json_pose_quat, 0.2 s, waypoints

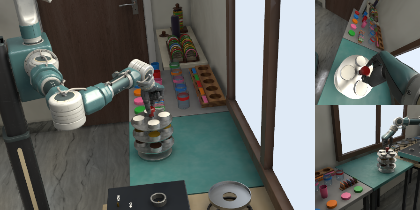R 421 -259 1004, 0 -2 -100, 59 80 -2, 17, tips 15 25 124, 15 68 125, 7 45 63, -10 43 56, -22 42 51. Base. Camera 23 -1631 1745, 26 85 -46, 94 -34 -9
{"arm": {"position": [0.421, -0.259, 1.004], "rotation": [0.002, 0.312, 0.950, -0.010], "gripper": 0.017, "thumb": [0.015, 0.025, 0.124], "index": [0.015, 0.068, 0.125], "middle": [0.007, 0.045, 0.063], "ring": [-0.010, 0.043, 0.056], "little": [-0.022, 0.042, 0.051]}, "base": [0.000, 0.000, 0.000]}

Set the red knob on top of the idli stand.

{"arm": {"rotation": [0.000, 0.654, 0.756, -0.009], "gripper": 0.001, "thumb": [0.017, 0.035, 0.122], "index": [0.017, 0.056, 0.123], "middle": [0.007, 0.044, 0.063], "ring": [-0.011, 0.043, 0.055], "little": [-0.022, 0.042, 0.050]}, "base": [0.000, -0.001, 0.000]}
